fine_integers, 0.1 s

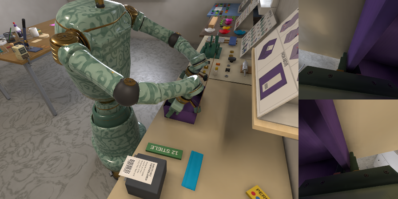R 464 -101 768, -46 -4 -89, 1 -100 4, 11. L 459 125 766, -41 3 -91, 2 -100 -4, 11. Base. Camera 653 -686 1360, -35 70 -63, 91 40 -7
46370,-10094,76804,30155,76,-7373,1076,45912,12533,76603,-30358,-379,6585,1079,0,0,0

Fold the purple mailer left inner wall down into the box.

49859,-11211,76756,29990,263,-7057,888,49275,11654,76581,-30185,-546,7107,882,-4,-3,-2
